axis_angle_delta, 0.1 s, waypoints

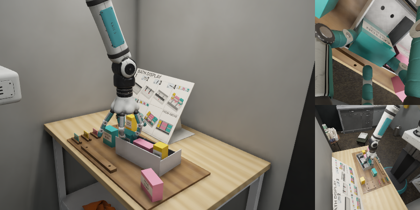R 518 -104 109, 1 -2 -100, -29 -96 2, 59, tips 0 -38 147, 100 -33 140, 24 33 146, -19 27 145, -91 -30 145. Base. Camera -63 -767 518, 72 62 -32, 67 -74 4

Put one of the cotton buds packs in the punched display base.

position: -0.1 0.0 -0.2; gripper: 4.4; thumb: 0.0 0.4 -0.1; index: 0.1 0.0 -0.1; middle: -0.2 -0.6 -0.1; ring: 0.0 0.0 0.0; little: 0.0 0.0 0.0
base: 0.0 0.0 0.0
